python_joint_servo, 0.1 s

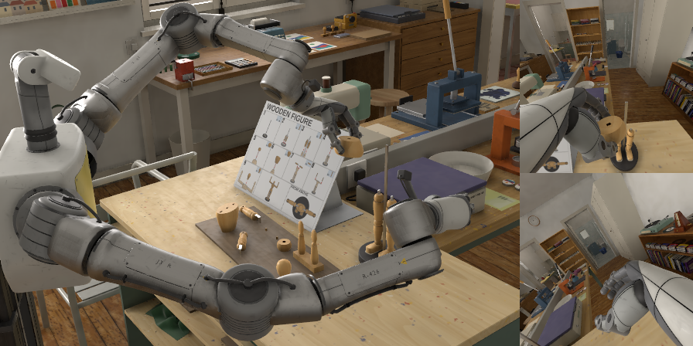R joints 64 44 -43 51 -63 36 -157, 872 -155 281, 14 91 -39, 99 -15 0, 39, tips 14 23 134, 26 78 136, 7 78 135, -11 43 71. L joints 120 54 -108 87 -99 57 -65, 744 115 327, 32 -37 -87, -76 -65 0, 40, tips 14 -24 134, 25 -80 135, 6 -80 135, -11 -47 60. Torso joints 684. Base. Camera 328 -1374 939, 12 91 -40, 99 -15 -5
right.servo_j([1.118, 0.763, -0.757, 0.892, -1.108, 0.630, -2.744])
right.gripper.move(0.039)
right.move_thumb(0.014, 0.023, 0.134)
right.move_index(0.026, 0.078, 0.136)
right.move_middle(0.007, 0.078, 0.135)
right.move_ring(-0.011, 0.043, 0.071)
left.servo_j([2.086, 0.935, -1.879, 1.526, -1.736, 0.995, -1.137])
left.gripper.move(0.040)
left.move_thumb(0.014, -0.024, 0.134)
left.move_index(0.025, -0.080, 0.135)
left.move_middle(0.006, -0.080, 0.135)
left.move_ring(-0.011, -0.047, 0.060)
torso.move(0.684)
base.move(0.000, 0.000, 0.000)

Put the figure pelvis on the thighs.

right.servo_j([1.118, 0.763, -0.756, 0.891, -1.107, 0.632, -2.746])
right.move_index(0.026, 0.079, 0.135)
right.move_ring(-0.011, 0.044, 0.071)
left.servo_j([2.013, 0.927, -1.801, 1.327, -1.604, 0.891, -1.504])
left.gripper.move(0.026)
left.move_thumb(0.013, -0.042, 0.130)
left.move_index(0.025, -0.072, 0.133)
left.move_middle(0.007, -0.070, 0.133)
